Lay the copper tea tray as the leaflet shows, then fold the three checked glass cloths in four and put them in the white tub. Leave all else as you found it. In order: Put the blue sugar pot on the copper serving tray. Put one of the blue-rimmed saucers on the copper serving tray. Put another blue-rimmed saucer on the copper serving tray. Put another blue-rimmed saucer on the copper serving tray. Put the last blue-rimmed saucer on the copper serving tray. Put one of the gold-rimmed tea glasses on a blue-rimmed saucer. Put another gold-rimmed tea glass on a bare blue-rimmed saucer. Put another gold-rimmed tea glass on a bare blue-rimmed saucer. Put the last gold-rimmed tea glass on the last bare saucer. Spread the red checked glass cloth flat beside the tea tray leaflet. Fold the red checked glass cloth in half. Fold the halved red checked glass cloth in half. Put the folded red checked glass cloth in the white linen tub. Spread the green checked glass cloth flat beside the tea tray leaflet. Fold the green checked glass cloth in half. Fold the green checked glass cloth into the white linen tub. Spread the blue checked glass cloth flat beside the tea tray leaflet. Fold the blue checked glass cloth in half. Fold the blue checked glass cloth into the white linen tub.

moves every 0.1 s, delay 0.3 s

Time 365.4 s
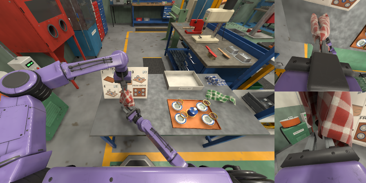C550 R472657343429500570570500571030e566649241 L479617350500600500600500501010e411558299 E500550

hold
hold
hold
hold
hold
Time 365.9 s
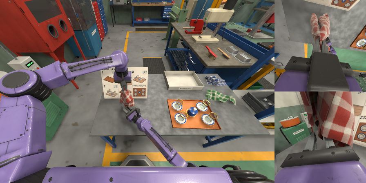C550 R472657344429500570570500571030e566649242 L478617350500600500600500501010e411558299 E500550

hold
R500500500500500500470
hold
hold
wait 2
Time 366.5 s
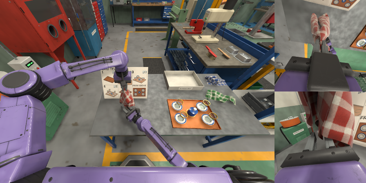C550 R472657344429500570570500571018e566649242 L478617350500600500600500501010e411558299 E500550

hold
hold
hold
hold
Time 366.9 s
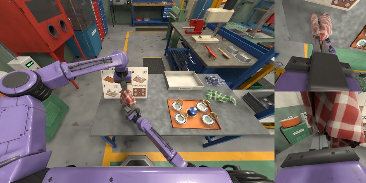C550 R472657344429500570570500571005e566649242 L478617350500600500600500501010e411558300 E500550

hold
hold
hold
hold
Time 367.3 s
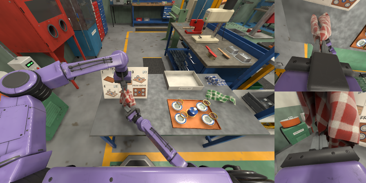C550 R472657344429500570570500571005e566649242 L478617350500600500600500501010e411558300 E500550

hold
hold
hold
hold
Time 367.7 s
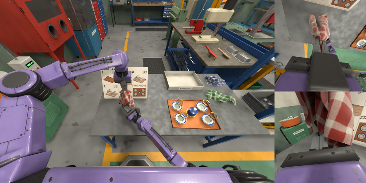C550 R472657344429500570570500571005e566649242 L478617350500600500600500501010e411558299 E500550

hold
hold
hold
R500499500
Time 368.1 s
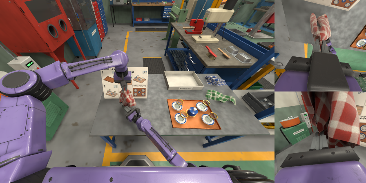C550 R472657344429500570570500571005e566649242 L478617350500600500600500501010e411558299 E500550

hold
hold
hold
hold
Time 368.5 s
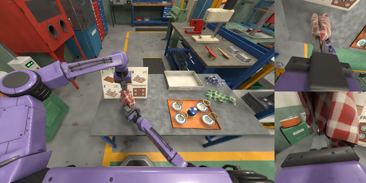C550 R472658344429500570570500571002e566649242 L478617350500600500600500501010e411558299 E500550

hold
hold
hold
hold
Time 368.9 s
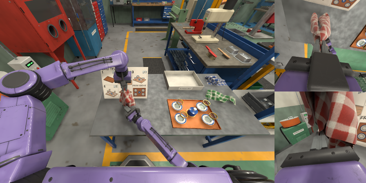C550 R472657344429500570570500571002e566649242 L479617350500600500600500501010e411558299 E500550

hold
hold
hold
hold
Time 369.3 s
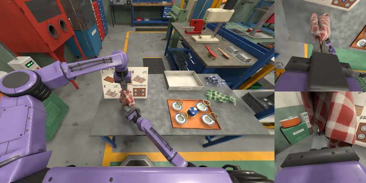C550 R472657344429500570570500571002e566649242 L479617350500600500600500501010e411558299 E500550

hold
hold
hold
hold
